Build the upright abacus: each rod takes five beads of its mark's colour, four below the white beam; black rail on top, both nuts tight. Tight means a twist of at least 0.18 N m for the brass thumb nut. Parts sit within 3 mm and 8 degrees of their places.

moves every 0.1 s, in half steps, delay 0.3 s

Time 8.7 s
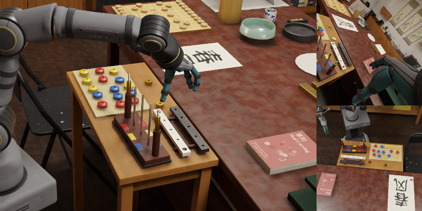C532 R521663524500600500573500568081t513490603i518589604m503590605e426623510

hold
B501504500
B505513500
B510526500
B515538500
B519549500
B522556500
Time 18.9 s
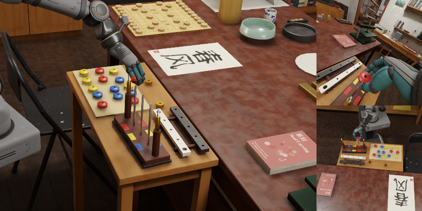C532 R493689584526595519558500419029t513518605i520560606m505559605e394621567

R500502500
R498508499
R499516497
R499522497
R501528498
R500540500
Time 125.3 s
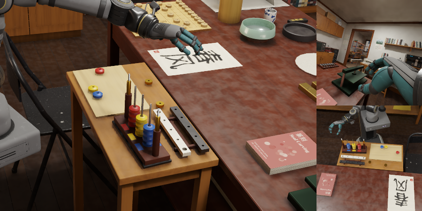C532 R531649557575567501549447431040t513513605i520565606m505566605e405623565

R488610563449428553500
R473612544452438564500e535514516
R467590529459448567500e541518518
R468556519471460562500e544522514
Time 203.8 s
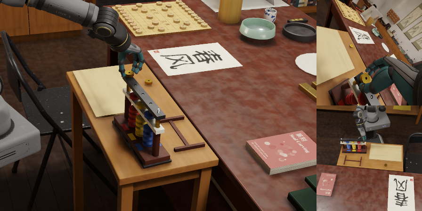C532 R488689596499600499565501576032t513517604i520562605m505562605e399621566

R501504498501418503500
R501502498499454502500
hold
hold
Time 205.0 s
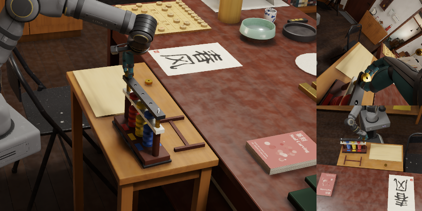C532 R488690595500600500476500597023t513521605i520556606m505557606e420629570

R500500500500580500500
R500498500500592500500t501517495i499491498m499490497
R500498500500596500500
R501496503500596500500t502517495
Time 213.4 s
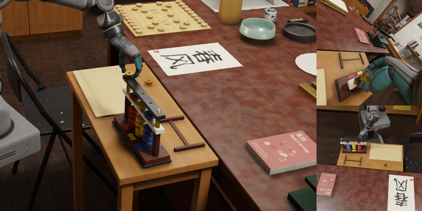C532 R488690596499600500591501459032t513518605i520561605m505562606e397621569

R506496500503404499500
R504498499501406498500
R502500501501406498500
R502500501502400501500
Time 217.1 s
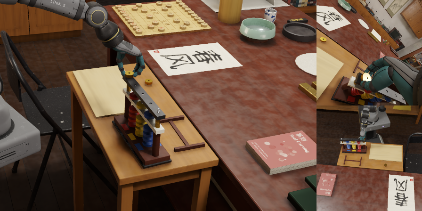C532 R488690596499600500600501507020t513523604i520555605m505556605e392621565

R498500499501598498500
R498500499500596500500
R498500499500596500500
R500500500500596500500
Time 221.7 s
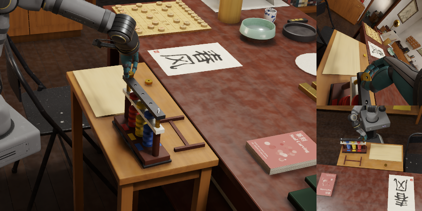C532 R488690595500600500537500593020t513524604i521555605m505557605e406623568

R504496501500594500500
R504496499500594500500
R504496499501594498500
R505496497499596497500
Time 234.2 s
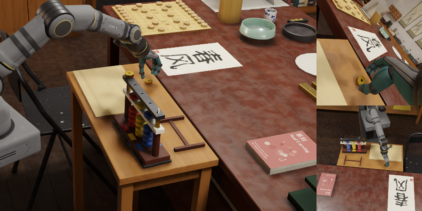C532 R503727662500600500576500565038t512514605i520564606m505565606e435649591

R503524499t500509500i500491500m500491500
Rt500502500i500498500m500498500
R501504498t501507499i500497499m500497499
Rt500503500i500495500m500496500
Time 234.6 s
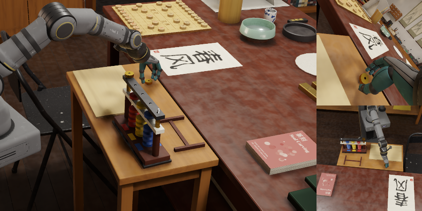C532 R503732662500600500576500565035t512516605i520563606m505564606e436651591

Rt500504500
Rt500498500i500501500m500495500
Rt501503499i499499499m500500499
R500496500t501508498i499497499m500499499
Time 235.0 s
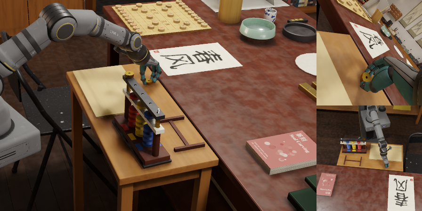C532 R504733662500600500576500565024t513521604i520558606m505558605e437652592

R500480500t501509498i499496499
R502462494t500504499i500497499
R502446473t500505499i500496499
R504438449500498500500t500506499m500498499e494458448
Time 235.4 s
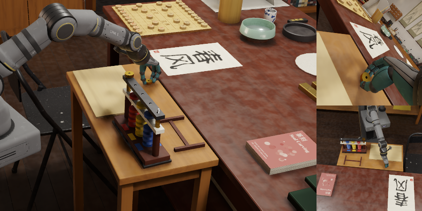C532 R504733662500600500576500565023t513522604i520557605m505557605e437652592

R506438418500492500500t501507499e494452422
R507438397500486500500i499495499m500497499e496454404
R508442385500480500500t501508498e493462393
R508442380500478500500t501509498i499494499m500496499e492472390
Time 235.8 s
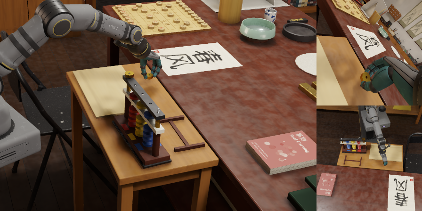C532 R504724656500600500575500566022t512523604i520557605m505557605e435647587

R510442381499476502500
R508442380499476502500t501510498i499493499m500496499
R510442381499474502500
R510442381500474500500
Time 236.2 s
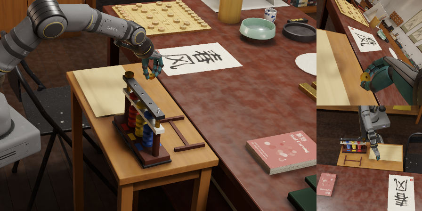C532 R505714637501600500567499574021t512523604i520557605m505556605e434640570

R510442381500474500500
R510442381499474502500
R508442380499474502500
R508444380499474502500
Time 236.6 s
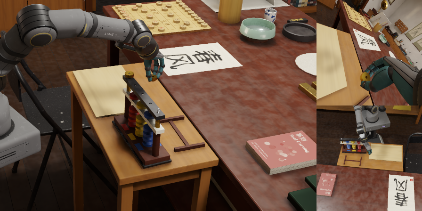C532 R507703616501600500555500583021t512523604i520557606m505556605e431638553

R508446379500476500500
R510448379501476503500
R511452377501476503500
R509458377499474502500
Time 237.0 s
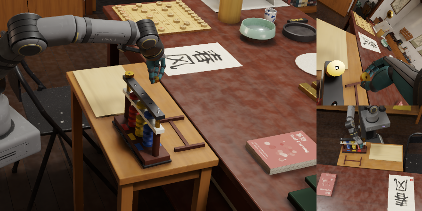C532 R508693595501600500542500591021t512523604i520557606m505556605e427639542

R508466372500476500500t502510497i499493498
R510474373500478500500
R510484379499484502500
R508496391499488502500
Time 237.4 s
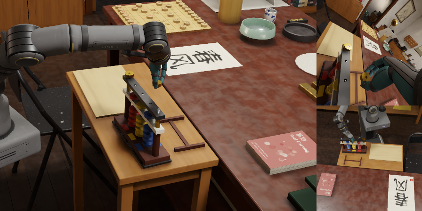C532 R509685573500600500528500596021t512523604i520557606m505556605e428643535

R505512422
R503524453
R502522482
Rt502507499i499495499m500499500
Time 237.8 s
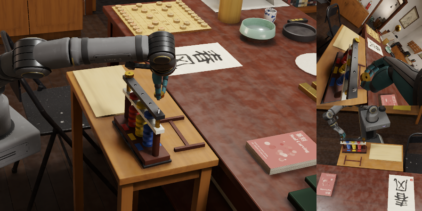C532 R511682552500600501518499598021t512523604i520557606m505556605e432650532

hold
hold
hold
hold
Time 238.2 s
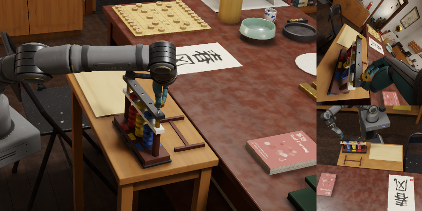C532 R511686548500600501518499598022t513522604i520557606m505556605e433652531

hold
R499500502
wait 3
R501504504498500499500
R501510504
R501512504
R499512502
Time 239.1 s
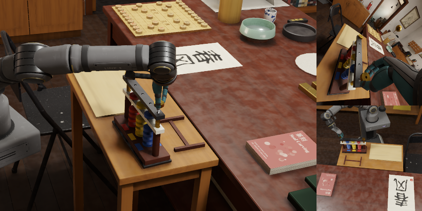C532 R511686548500600501518499598022t513523605i520557606m505556605e433652530

R499514502e497506489
R499514502
hold
hold
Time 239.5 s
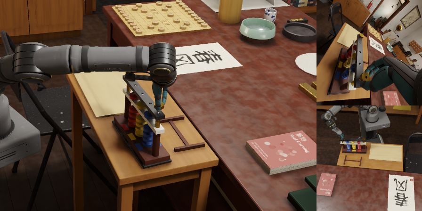C532 R511688548500600500518500598022t513523605i520557606m505556605e432652530

Rt501509498
Rt501510497i500494498m500498499
Rt501511497m500497499
Rt501513496i499493498m500496499
Rt502517495i499491498m500495499
R499498502500504500500t502519494i499490497m500494498
R499500502500518500500t502518494
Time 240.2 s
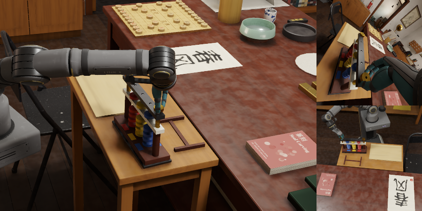C532 R511689548500600500518500598021t513523604i520556605m505555605e432653529

R499500502500536500500t502517495m500495498
R499500502500560500500t502514496i498492498m500497499
R499500502500580500500t503512497i498494498m500498499
R498500499500592500500t503511497m500499499
R500498500500596500500m500498499
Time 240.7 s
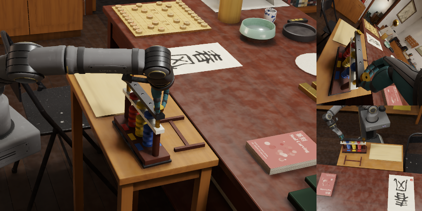C532 R511689548500600500531500595020t511523604i521555605m505555605e429651527

R500498500500596500500t504514496i499492498m500496499
R500496500498598499500t504517495i499490498m500494499
R501494503499596497500t504518494i498490497m500494498
R501494503498596499500t504519494i498488497m500493498
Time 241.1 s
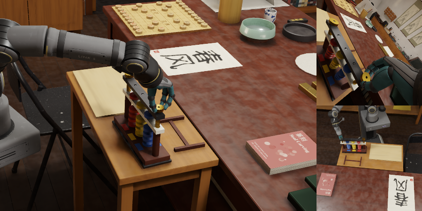C532 R511690548499600500581501559020t511523604i520556605m505556605e414635532

R501494503501596498500t504518495i498489497
R504494501500596500500
R502494501499596497500t504516495i498490497m500495498
R502496501498596499500t504514496i498491498m500496499
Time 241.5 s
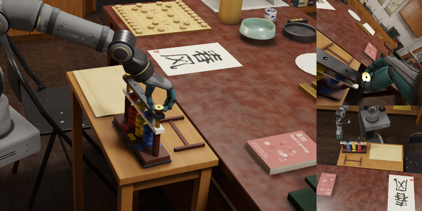C532 R510689548499600500599501510020t512524604i520556605m505555605e409627545

R501496503498598499500t504512497i499492498m500497499e529508522
R501498503498598499500t504511497i499493498
R501498503498598499500t503510497m500498499
R501500504498598499500t503509498
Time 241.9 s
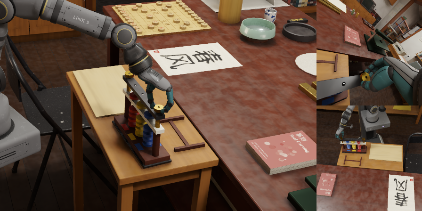C532 R510689548500600501588501453020t512523604i520556606m505555606e409624556

R501500504497598501500
R499500504497598501500t503511497m500497499
R499500504497596501500t503513497i498492498m500496499
R501500504497594501500
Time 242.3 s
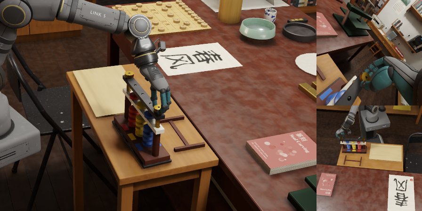C532 R510689548501600501547501412021t513523604i520556605m505556605e417628558

R501500503499580502500t503511497m500497499
R501500503499558502500t502507498i499495498m500499499
R499500502499510502500t501502500i500498500m500499500
R499500502499460502500t500499500i500501500m500501500e469470486
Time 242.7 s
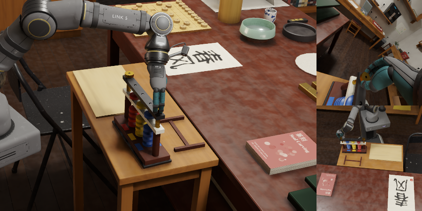C532 R510689549501600500484500401020t513523605i520557606m505556606e434639562

R499498502500414500500t500499500i500501500m500501500
R500498500500388500500t500498500i500501500m500502500
R501498498500374500500t500498500i500502500m500503500
R503496499500370500500t500495500i500504500m500505500
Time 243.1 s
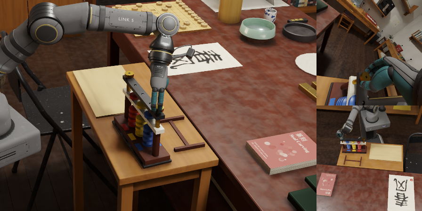C532 R510689549500600500488500401023t513522605i520559606m505557606e435640563

R503496499500370500500t500496500i500503500
R503496499500372500500i500501500m500502500
R503496497500374500500
R505496497502378501500e475498449
